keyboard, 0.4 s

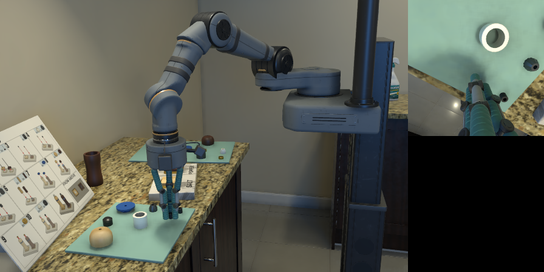R -106 472 950, 0 100 0, -88 0 48, 12. Base. Camera 512, -1 27 96, 100 4 0

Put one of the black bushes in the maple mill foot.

> a2 r64 w55 x5
